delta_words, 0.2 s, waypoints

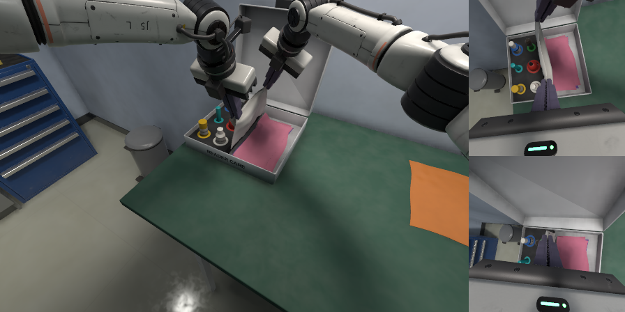R 111 320 638, -15 85 51, 78 41 -46, 3. L 5 318 469, 19 90 39, 86 4 -51, 2. Base. Head -5 46. Camera 483, 0 72 70, 100 0 0

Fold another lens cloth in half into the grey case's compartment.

R right 4 down 10 near 2 tipaway 0 open 1 L right 4 down 10 near 2 tipleft 1 open 1 B500500500 E501500
